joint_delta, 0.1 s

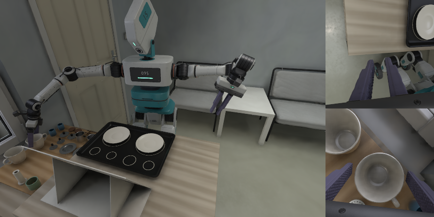R joints 95 72 -123 59 -90 54 -129, 469 -705 733, 17 -29 -94, -86 -50 0, 116. L joints 123 77 -100 86 -64 108 16, 401 427 1004, 0 -34 -94, 0 -94 34, 24. Torso joints 263. Base. Camera 1139 301 1438, -85 -16 -50, -17 98 -3

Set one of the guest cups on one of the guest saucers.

R499500501498501500498460 B500500500
